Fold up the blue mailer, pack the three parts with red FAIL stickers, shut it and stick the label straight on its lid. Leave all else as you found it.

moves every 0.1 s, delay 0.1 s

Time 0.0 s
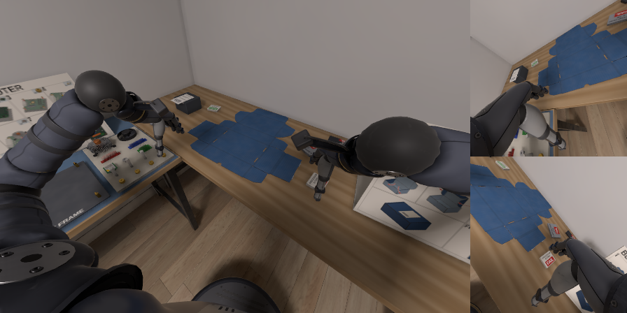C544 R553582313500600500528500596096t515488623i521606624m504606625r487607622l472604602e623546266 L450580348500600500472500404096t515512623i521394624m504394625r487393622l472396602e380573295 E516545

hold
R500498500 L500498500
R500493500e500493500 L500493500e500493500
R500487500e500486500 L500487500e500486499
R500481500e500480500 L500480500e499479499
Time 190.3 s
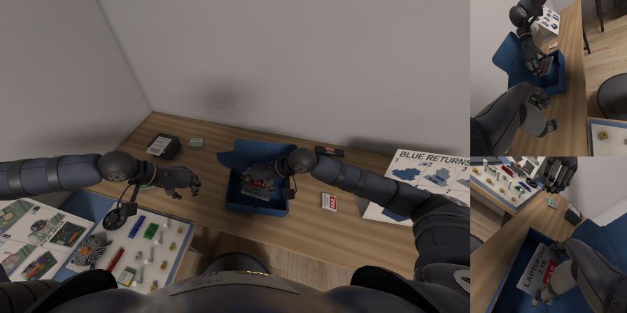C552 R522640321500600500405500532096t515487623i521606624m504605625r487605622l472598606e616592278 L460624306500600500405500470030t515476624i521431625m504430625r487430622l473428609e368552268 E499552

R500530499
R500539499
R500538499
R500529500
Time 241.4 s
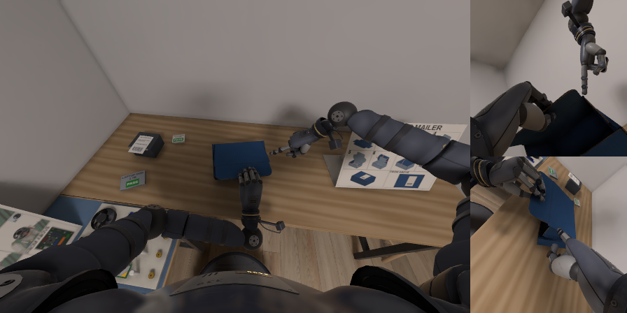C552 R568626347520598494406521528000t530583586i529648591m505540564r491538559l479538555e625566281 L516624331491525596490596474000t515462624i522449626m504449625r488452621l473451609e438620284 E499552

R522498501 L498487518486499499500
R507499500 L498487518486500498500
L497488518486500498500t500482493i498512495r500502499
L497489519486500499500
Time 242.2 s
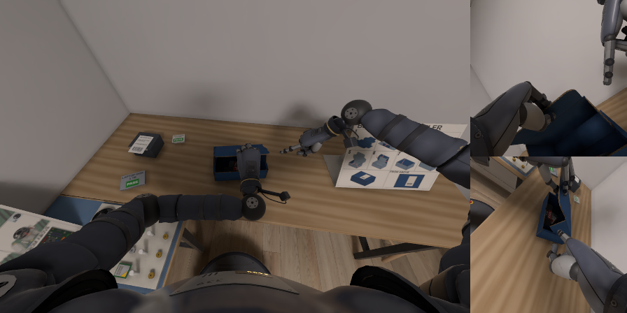C552 R574625347520598494406521527000t530583586i527647593m505540564r491538559l479538555e627565278 L514615347493564577494577436000t515462624i521449626m504449625r487451622l473451609e435614290 E499552

L497489520487500499500
L497488522486500499500
L497485525484500499500e506486515
L497482528482500498500e508482518
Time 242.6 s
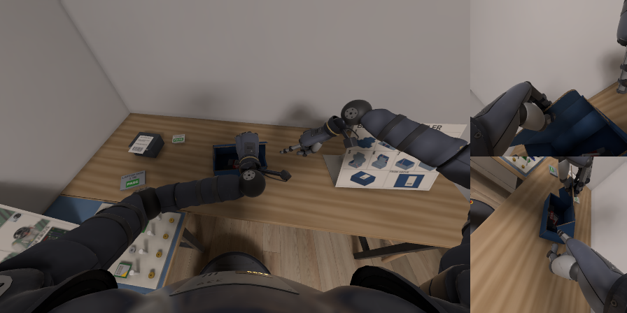C552 R574625347520598494406521527000t530583586i527647593m505540564r491538559l479538555e627565278 L513610357494579561495561421000t515462624i521448626m504449625r487452621l473451609e437610295 E499552

L497482529481500498500e510481518
L497484530480500498500e512480518
L497486531481500498500
L496488532481500498500
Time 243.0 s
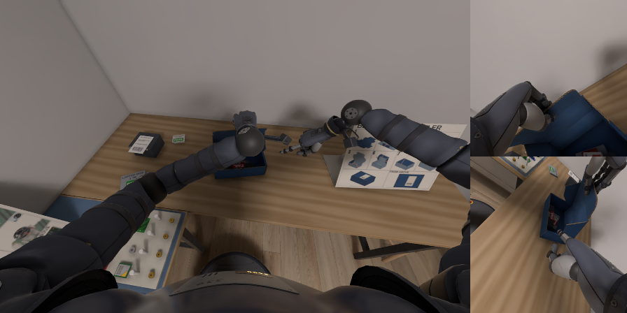C552 R574625347520598494406521527000t530583586i527647593m505540564r491538559l479538555e627565279 L512604367496592540497540408000t515462624i521448626m504449625r487452621l473451609e442601303 E499552

L496490533481500498500
L496493533482500498500
L497495528484500498500
L498497521488500499500e508476512
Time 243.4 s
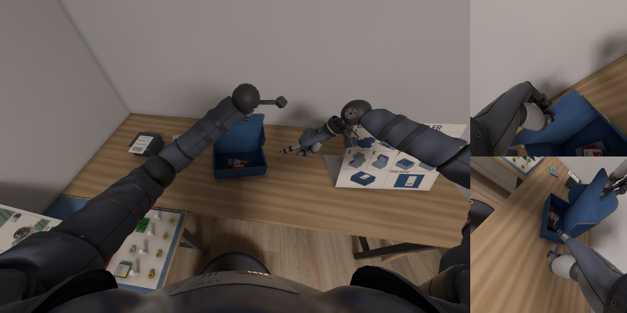C552 R574625347520598494406521527000t530583586i527647593m505540564r491538559l479538555e627565278 L511600379499599514498514401000t515462624i521449626m504449625r487452621l473451609e449591309 E499552

L499499511e501484508
L499500504499500500500
hold
hold
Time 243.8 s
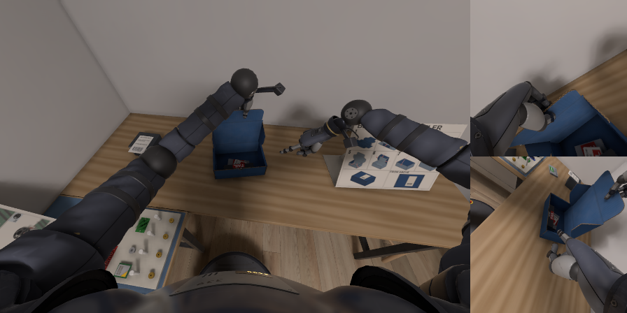C552 R574625347520598494406521527000t530583586i527647593m505540564r491538559l479538555e627565278 L511600382499600509498509400000t515462624i521448626m504449625r487452621l473451609e449587311 E499552

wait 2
R500500499 L501500499
R501500496 L501500497 B503500502
R501500493500501500500 L502500494 B506500503
R502500492 L503500492500501500500 B508500506
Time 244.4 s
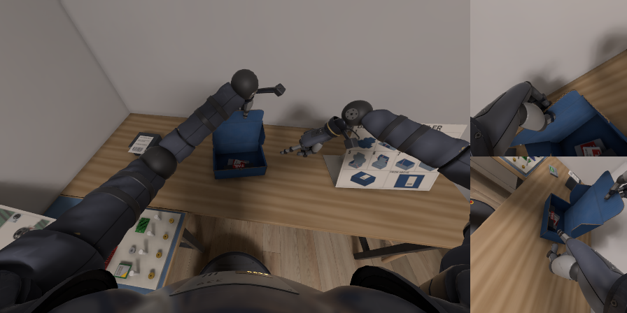C552 R574625345520598494406521528000t530583586i527647593m505540564r491538559l479538555e628565277 L511600380499600509497509400000t515462624i521449626m504449625r487452621l473451609e449587311 E499552

R502501490 L503500491 B510500508
R502500487 L502500488 B512500509
R502500484500501500500 L503500486i499513494r500501499 B514500510
R504500483 L505500485499501500500 B515500511
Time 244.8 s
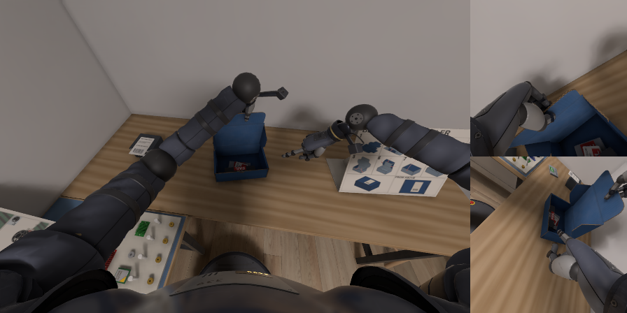C552 R575625340520598494407521529000t530583586i527647593m505540564r491538559l479538555e630564272 L513600375499600509497509400000t515462624i520448626m504449625r487452621l473451609e449589310 E499552

R505500482500501500500 L507500484499502500500 B515500511
R506500481 L508500484500502500500 B515500511
R507500481500502500500 L508500484i500514494r500500501 B515500511
R507499482 L508499485500502500500 B514500510
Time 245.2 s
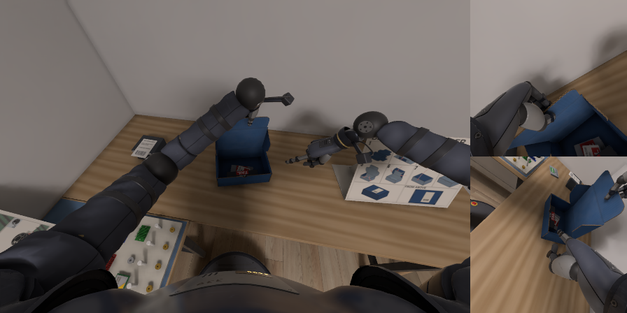C552 R577626332520598494407521531000t530583586i527647593m505540564r491538559l479538555e633562265 L516600368500600509495509401000t515462624i521448625m504449625r487452621l473451609e450592309 E499552

R506500484500502500500 L508499488 B512500509
R505500486 L508500490499502500500i497512495r501503499 B510500507
R505500488499501500500 L507500491 B508500505
R505500491 L507500493500502500500 B505500503
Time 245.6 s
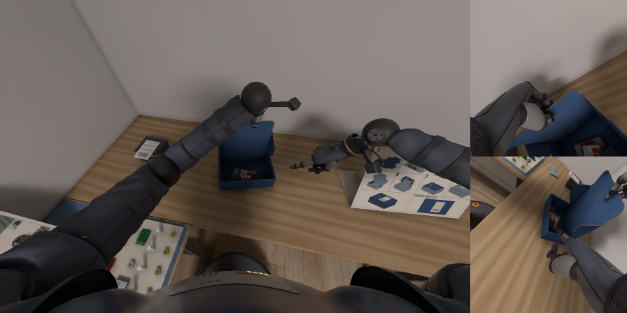C552 R580625326520598493408521532000t530583586i527647593m505540564r491538559l479538555e636560258 L519600364500600508493508401000t516462624i522448626m504450625r488452622l473451609e452592308 E499552

R504500494500501500500 L506500496
R504499496500502500500 L505500498500501500500
R504499497 L504499499500501500500
R503500498 L504499499
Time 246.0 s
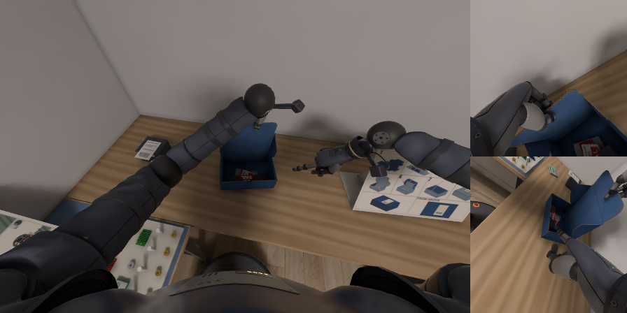C552 R582625324520598493408521534000t530583586i527647593m505540564r491538559l479538555e636559256 L521600363500600509491509401000t515462624i522449626m504449625r488452622l473451609e453592308 E499552

hold
hold
hold
R486501498502500496500 L500499503499500500500
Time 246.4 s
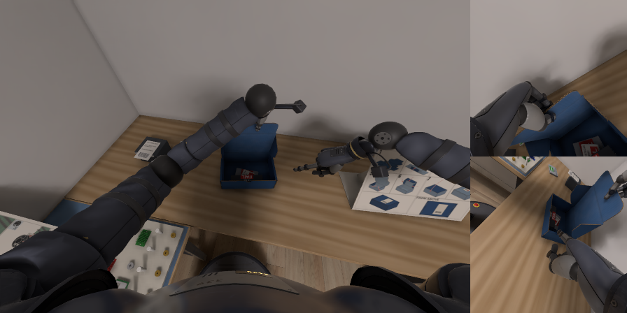C552 R582626324520598493408521534000t530583586i527647593m505540564r491538559l479538555e637559256 L522600363500600509490509401000t515462624i522449626m504449625r488452622l473451609e453592308 E499552

R472503496504501492500 L500499507498501500500e498491505
R459505496505501489500 L499498510498501500500e496487507
R451505497506501487500 L498498511498501500500e497487507
R448505504507501486500 L499499510497501500500e499488506
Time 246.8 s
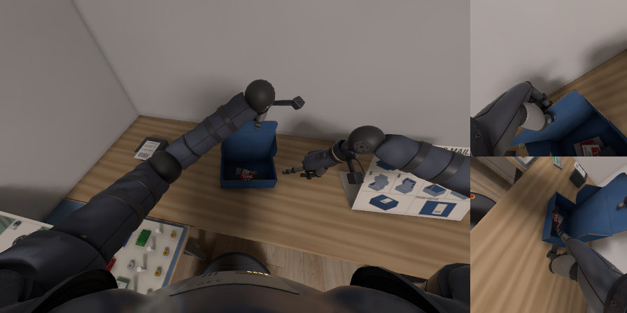C552 R564628323537593500414534537000t530583586i527647593m505540564r491538559l479538555e633564266 L522600367500600506489506401000t515462624i522449626m504449625r488452622l473451609e452588310 E499552

R450506513507502487500 L499499509t499482493i498513495r501504498e498489506
R454506523506502488500 L499499506499500500500
R458506528505501488500
R461507530505501489500
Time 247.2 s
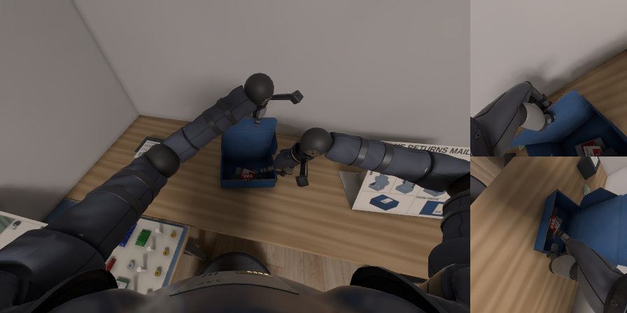C552 R546630333553585506422546543000t530583586i527647593m505540564r491538559l479538555e616572290 L522599369500600504489504401000t515462624i520449626m504450625r488453622l473451609e452585312 E499552

R464511527505501490500
R476518518504500494500
R489526509502500497500
R498530504
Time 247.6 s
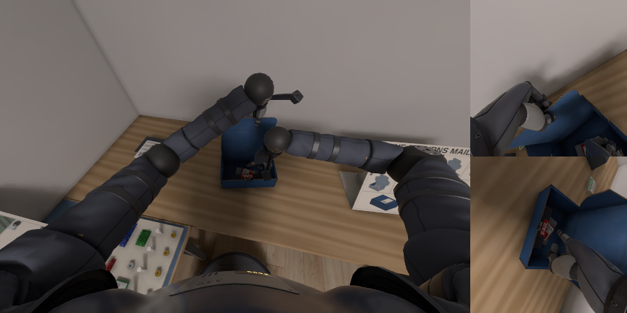C552 R538638340560579509427551545000t530583586i527647593m505540564r491538559l479538555e602577301 L522599369500600504489504401000t515462624i520449626m504450625r488453622l473451609e452585312 E499552

R500528501e497509498
R501521501 L501499500
R500516500
R500513500
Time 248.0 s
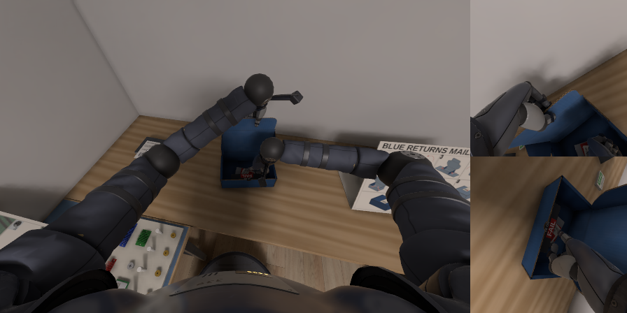C552 R538647341560579509427550545000t530583586i527647593m505540564r491538559l479538555e601581300 L522600369500600504489504401000t515463624i520449626m504450625r488453622l473451609e452585311 E499552

R500511499
R500507499
hold
Ri500500499
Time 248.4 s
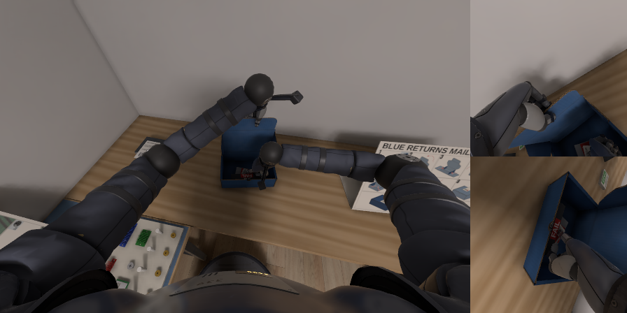C552 R538650341560580509426550545000t530583586i527647593m505540564r491538559l479538555e600583300 L522600369500600504489504401000t515463624i520449626m504450625r488453622l473451609e452585312 E499552

Ri501501498
Ri501502497 Lt500481493i499513494r500502499
hold
hold
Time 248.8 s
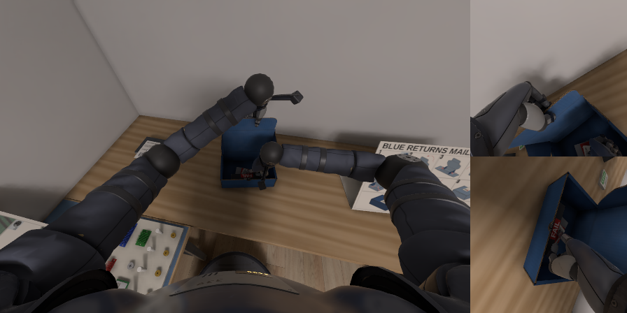C552 R538650340560580509426550545000t530583586i527647592m505540564r491538559l479538555e600583300 L522600369500600504489504401000t514463624i519449625m504450625r488453622l473451609e452585312 E499552

Ri501502497
Ri501502497 L499498500
Li501514494m501501500
Ri501500499
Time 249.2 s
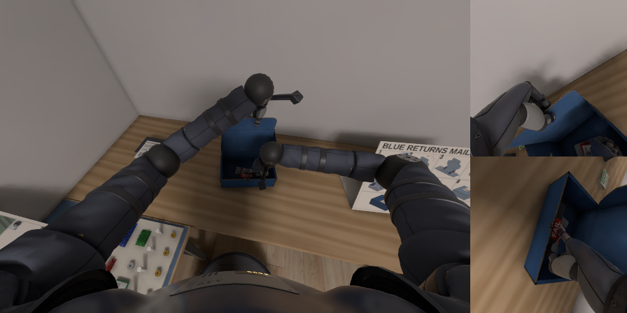C552 R538650340560580509426550545000t530583586i528650589m505540564r491538559l479538555e600583300 L522599369500600504489504401000t514463624i520449625m504450625r487453622l473451609e452585312 E499552

Ri501499502
Ri500496505 L500500500t499480492i496510496
Ri498494508 L500501500e498497502
R500500501i497494508 Le495495503
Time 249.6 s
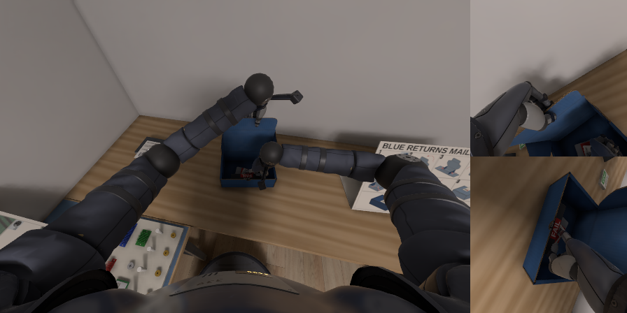C552 R538650341560580509426550545000t530583586i527646594m505540564r491538559l479538555e600582300 L522600369500600504489504401000t515462624i521449626m505449625r487452622l473451609e451585312 E499552

R501500503i498494507 L499502500t499481492i499513494
R502500504i499494507 L499502502498500500500e497493503
R503500504i500494507 L500501506495500500500e499487505
R502502503i501495505 L500501511494500500500e502486505
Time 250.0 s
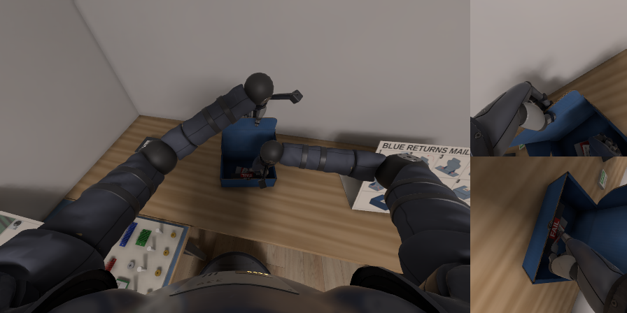C552 R538649342559580509426550545000t530583586i525642599m505540564r491538559l479538555e601582300 L522600370500600501489501401000t516463624i523449625m505449625r487453622l473451609e450581314 E499552

R501503502i503497503 L500501514493500500500i497511495e505485505
R501504501i503501499 L500502514492500500500e506485504
Ri504503496 L500502513493500499500e506486504
R501503502 L500502510495501499500e503489503
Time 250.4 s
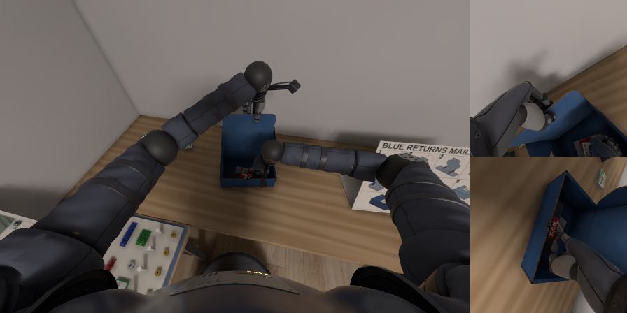C552 R538650343559580510426549546000t530583586i527643597m505540564r491538559l479538555e601582300 L521600376500600490489490401000t515462624i523449625m505449625r487453622l473451609e453575316 E499552

R500503505i503502497
R499502508i502502497
R499502509i500501499 Lt500481493i497512495
R500502509i497499502
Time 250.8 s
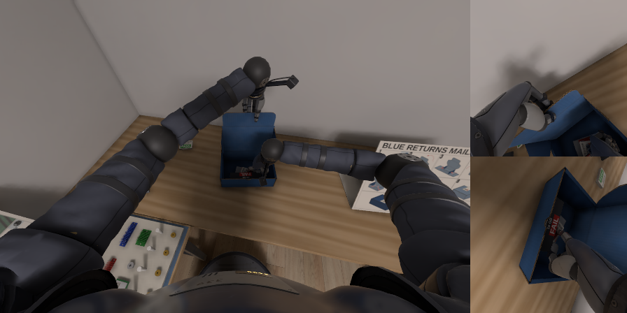C552 R538650346559580509426549545000t530583586i529646593m505540564r491538559l479538555e600582301 L522600376500599489488489401000t516462624i522449625m505449625r487453622l473451609e453573316 E499552

R500502509i495497504
R500501509i494496505
R500501509i495494507 Li498513494
R500501507i498494507
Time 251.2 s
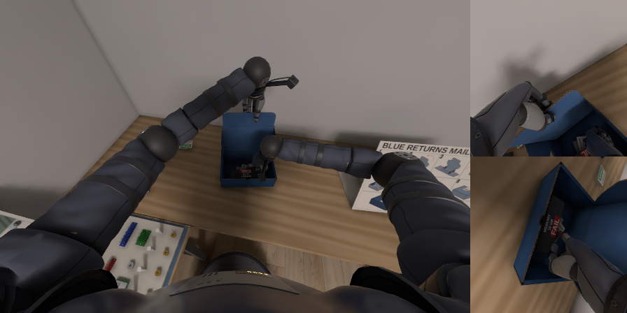C552 R538650349559580509426549545000t530583586i523644596m505540564r491538559l479538555e598582302 L522600376500599489488489401000t515462624i521449625m505449625r487453622l473451609e453573316 E499552

R500501504i503494506
Ri506497503
Ri507499501 Li501514494
R501503500i507501498
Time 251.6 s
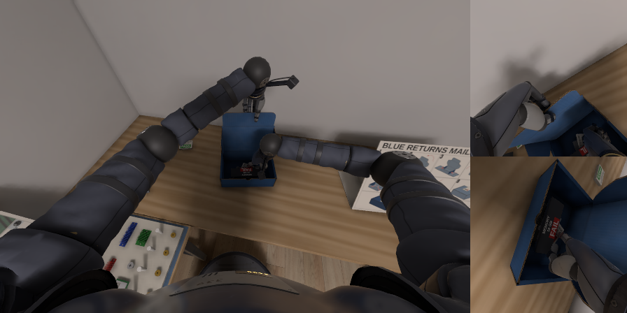C552 R538650350559580510426549546000t530583586i525642599m505540564r491538559l479538555e598582302 L522600376500599489488489401000t515462624i518449625m505449625r487453622l473451609e453573316 E499552

R502495498i507503497
R503482494i507503495
R509469489498499501500i502502497
R518463481497499505500i497502498
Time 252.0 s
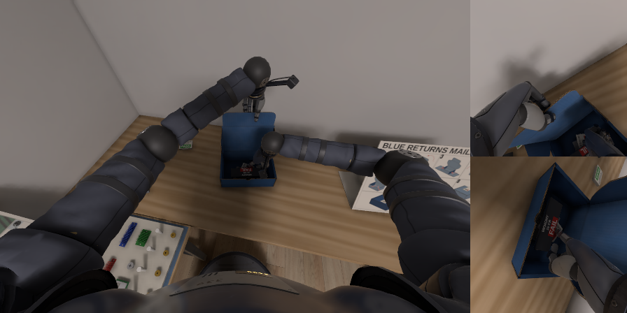C552 R540643347559581509425549545000t530583586i532644596m505540564r491538559l479538555e602579301 L522600376501599489488489401000t514462624i518449625m505449625r487453622l473451609e453573316 E499552

R529466478496499507500i496503497e540478476
R539473482495498508500i496503497
R547483491495497508500i498501498
R552493502495496507500i499500500
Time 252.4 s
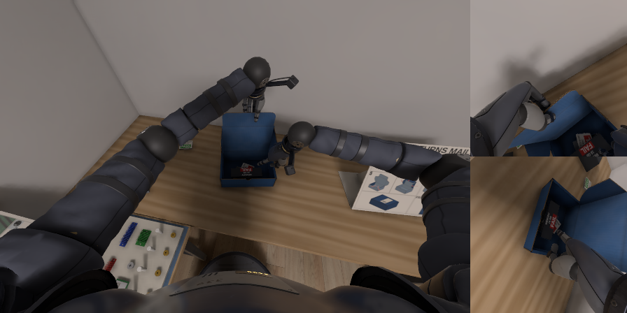C552 R555631340549587506419543540000t530583586i527646594m505540564r491538559l479538555e619571288 L522600376500599489488489401000t514462624i518449625m505449625r487453622l473451609e453573316 E499552

R554500511496496505500i500502498
R554503515497496505500
R547505522497495504500i500501499
R535507535496494504500i500498502
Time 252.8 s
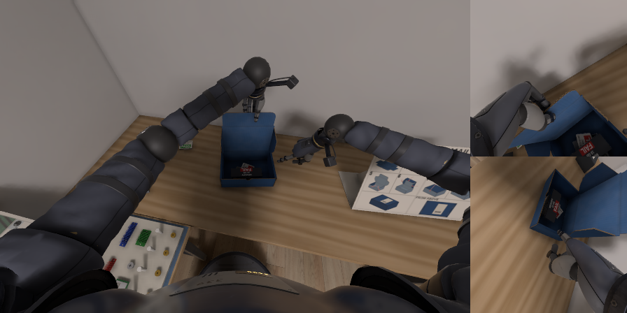C552 R579633348541591504413538531000t530583586i527647593m505540564r491538559l479538555e627567278 L522600376500599489488489401000t514462624i518449625m505449625r487453622l473451609e453573316 E499552

R521509546496494503500
R511511552496495502500e473508535
R506511553497495502500i500499502e466507540
R504511551497495502500e460507540
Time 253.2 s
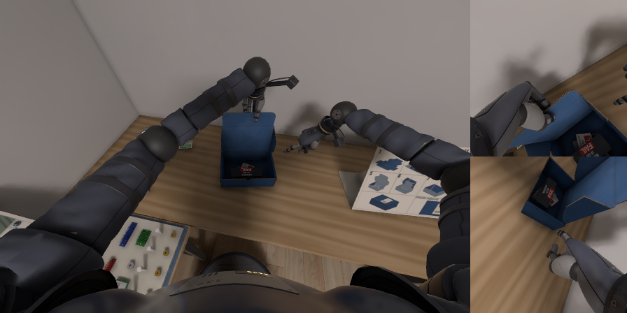C552 R584637366537593501409535523000t530583586i527645595m505540564r491538559l479538555e616571291 L522600376500599489488489401000t514462624i518449625m505449625r487453622l473451609e453573316 E499552

R497512543497495502500e456507539
R483516529496496501500i500501499
R471518517496496500500i500502497
R465518507496497500500
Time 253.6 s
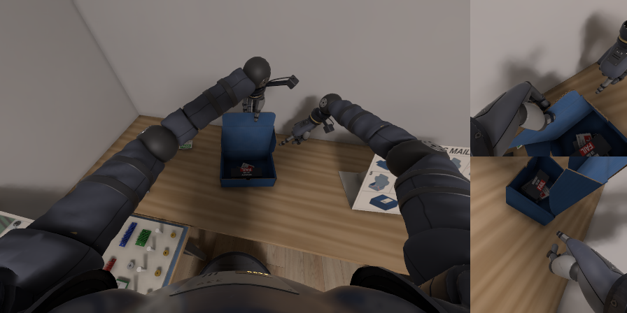C552 R576644380534594497407534514000t530583586i527645596m505540564r491538559l479538555e598574305 L522600376500599489488489401000t514462624i518449625m505449625r487453622l473451609e453573316 E499552

R466516500495498500500i500502497
R470514496495499500500
R475512495494500501500
R480511493494500501500
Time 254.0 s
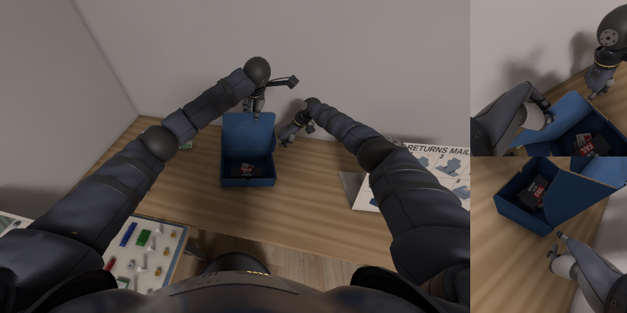C552 R564650378533594490406534510000t530583586i527645596m505540564r491538559l479538555e587577309 L522600376500599489488489401000t514462624i518449625m505449625r487453622l473451609e453573316 E499552

R485508492495500500500
R494504492497501500500
R500501494
hold
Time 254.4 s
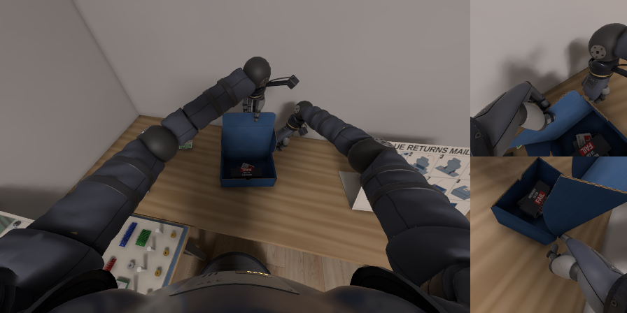C552 R561651375533593486407534509000t530583586i526645595m505540564r491538559l479538555e586579309 L522600376500599489488489401000t514462624i518449625m505449625r487453622l473451609e453573316 E499552

Ri502502497
hold
Ri503502497
Ri503502497 L499501500503499500500
Ri504502497 L499500498509499501500e488502500
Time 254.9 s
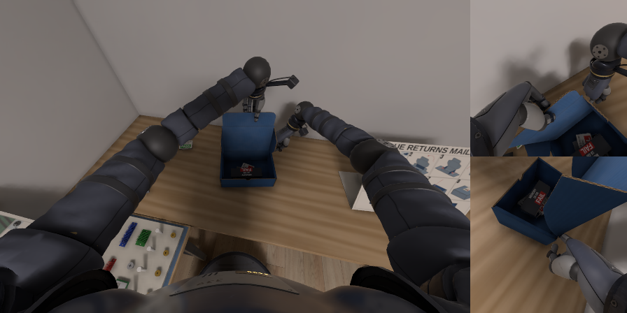C552 R561651375533593486407534510000t530583586i528646594m505540564r491538559l479538555e586579309 L522600376500600492489492401000t514462624i518449625m505449625r487452622l473451609e452573316 E499552

Ri503502497 L499501496515500501500t502481492i502513495r500502499e481502501
R499499499i501502497 L498501496518500500500e480505500
Ri499502497 L499501495518500500500
Ri497503496 L500501494518500500500t501482493i499511496m500503499
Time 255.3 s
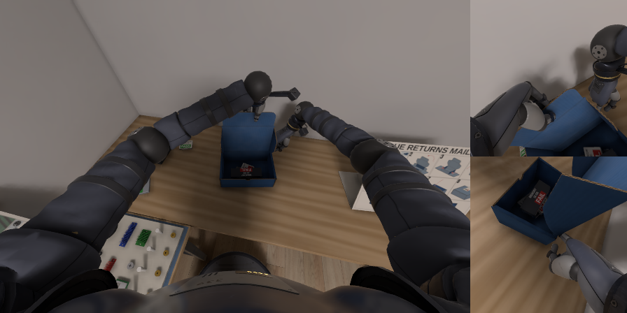C552 R561651375533593486407534510000t530583586i528647593m505540564r491538559l479538555e587579309 L521599375500599514489514402000t515462624i522449626m505449625r487451622l473451609e445575316 E499552

Ri497503496 L500502494518500500500
Ri497502496 L500503493517499500500
Ri500499501 L500504492517499500500
Ri501498502 L500505491518500500500
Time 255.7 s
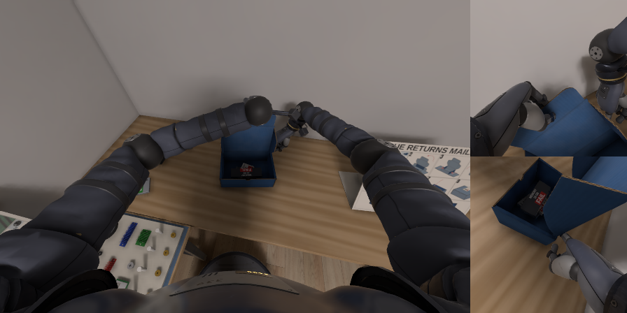C552 R561651375533593486407534509000t530583586i525648592m505540564r491538559l479538555e587579309 L522600374500592539489538408000t515462624i522448626m505449626r487451622l472450609e441580314 E499552

Ri502500500 L500506490518500501500
L500508490518500501500e494511495
Ri502502497 L500510490518500500500e495513494
Ri503502497 L500511490518500500500r501504498l502502499e497519491
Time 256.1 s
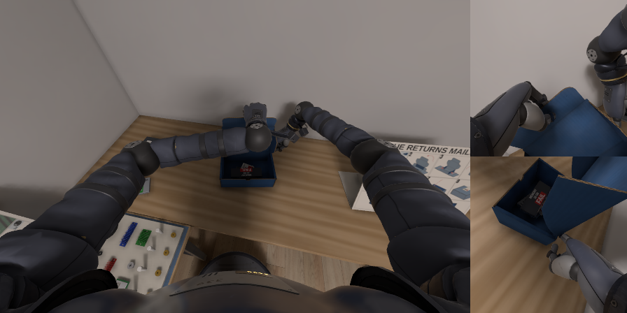C552 R561651375533593486407534510000t530583586i526646594m505540564r491538559l479538555e587579309 L522600370500579562488561422000t515462624i522448626m505449626r487451622l472450609e438585313 E499552

R500501501i503502497 L500511491515499500500e499518492
Ri503502497 L500510496508499500500
Ri503502497 L500508500503500500500
Ri502502497 Lt500484494m500503498r502505498l501501499
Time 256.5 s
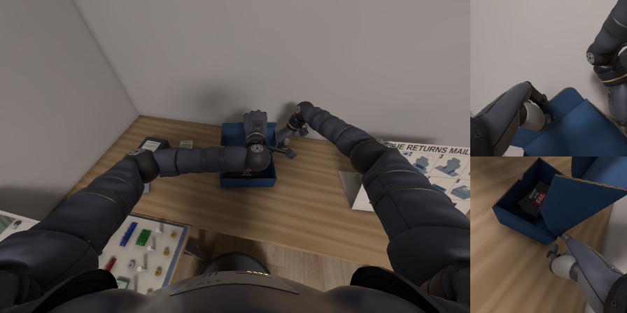C552 R561651375533593486407534510000t530583586i529648591m505540564r491538559l479538555e587579309 L522601368500569572488572431000t515461624i522448626m505449626r486451622l473450609e438589311 E499552

Ri500502497
Ri499502497 L500506502
Ri498501499 L500508501502499500500
Ri497500501 L500512498508499500500
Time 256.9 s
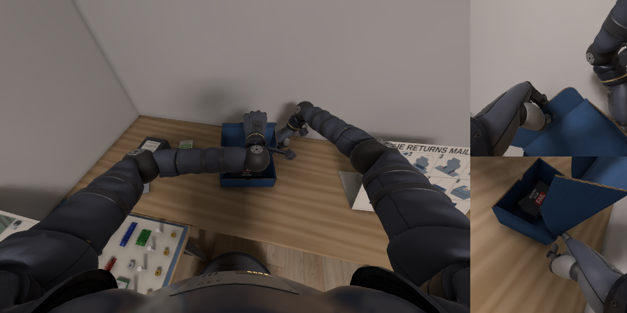C552 R561651375533593486407534510000t530583586i527650589m505540564r491538559l479538555e587579309 L522601368499568573489573432000t515461623i522448626m504449625r487451623l473449609e438589311 E499552

Ri498498504 L500517495514500501500
Ri499496506 L500519494517500501500
Ri502496505 L500520494517500500500i498513494r501506497l501500500
Ri504496505 L500520496516500500500l499499501e506511494
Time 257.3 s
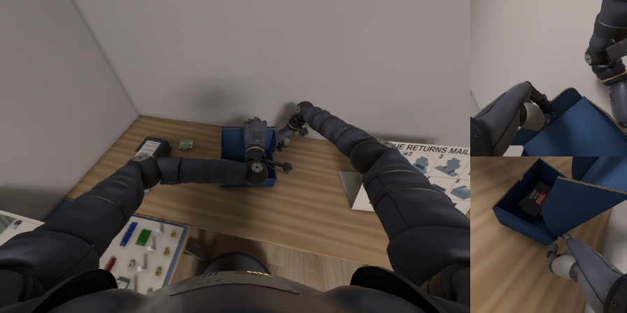C552 R561651375533593486407534510000t530583586i526645595m505540564r491538559l479538555e587579310 L522606365499546589488588454000t515461623i522447626m504448625r487451622l474450608e438594308 E499552

Ri506497503 L500519497516500500500e508509495
Ri506497504 L500517497517499500500
L500518497517500500500
Ri502498502 L500518498516500500500
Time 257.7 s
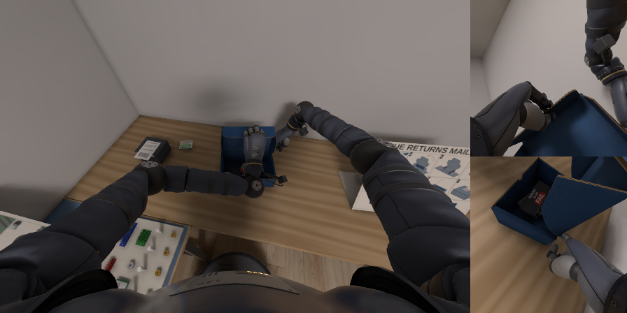C552 R561651375533593486407534510000t530583586i529644597m505540564r491538559l479538555e587579309 L522610363499525597488596475000t515461624i522447626m504448625r487452622l472449609e442598305 E499552

Ri500502497 L500518500516500500500
Ri497503497 L500518501516500500500
Ri496503496 L500517502514500501500
Ri495502497 L500513501
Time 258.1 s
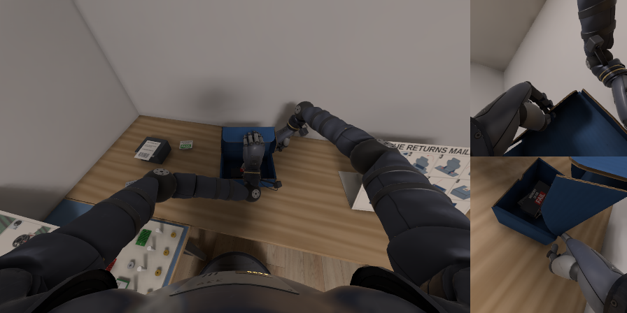C552 R561651375533593486407534510000t530583586i526645594m505540564r491538559l479538555e587579310 L522614364499498600488599501000t515461624i522446626m504447626r487451622l472449609e448602302 E499552

Ri497502497 L500509501500500500500
Ri500499501 Lt501485494m500507497l500501500
Ri503498503
Ri503497504 L500505499495500500500
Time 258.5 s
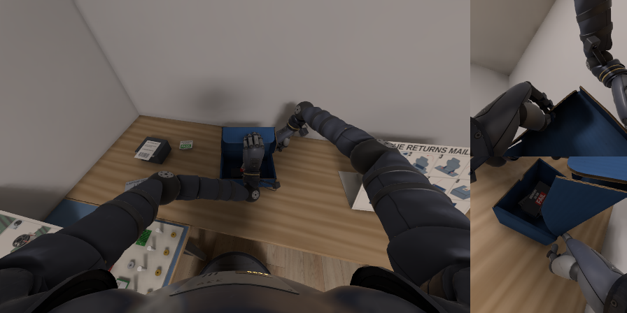C552 R561651375533593486407534509000t530583586i525645595m505540564r491538559l479538555e587579310 L522614363499498600488599502000t515461624i522446626m504447626r487451622l472450609e449603302 E499552

L500499492487500500500
Ri502497503 L500494484482501500500
Ri501498502 L500492478483501500500
Ri501500500 L500495476487501500500
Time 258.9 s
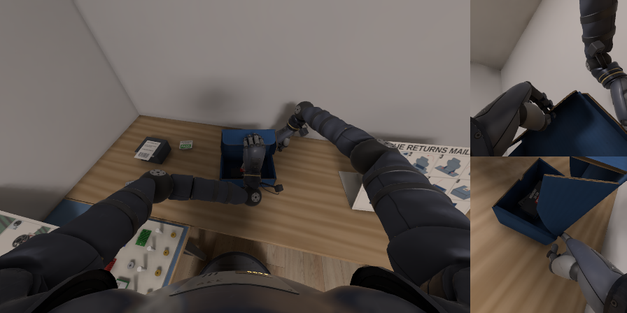C552 R561651375533593486407534509000t530583586i527642598m505540564r491538559l479538555e587579309 L522612357500516599488598484000t515462624i522447626m504448625r487452622l472450609e442602303 E499552

Ri500502499 L500500475491500500500i498514494m500504498l500501500e491512490
L500504475e494520483
L500509475499500499500e497523479
L500512476502500499500e499521480
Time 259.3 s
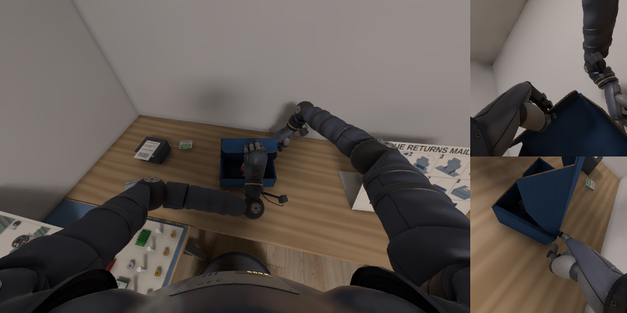C552 R561651375533593486406534509000t530583586i527644597m505540564r491538559l479538555e587579309 L522613346500523597488596477000t515462624i520448626m504449625r487452622l472451609e439609296 E499552

Ri500501499 L500515477504500500500e501518482
L500514481504500500500e502515484
Ri500501499 L500508489
Ri500501498
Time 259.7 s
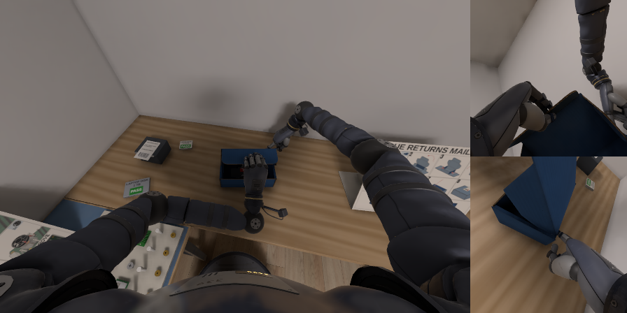C552 R561651375533593486407534509000t530583586i527645595m505540564r491538559l479538555e587579309 L522618338500519598488597481000t515462624i520448625m504449625r487452622l472451609e440614290 E499552

L500501500
Ri500502497
R501494501i500503497 L499502499
R503480502501501501500 L499506496502500500500e501506493
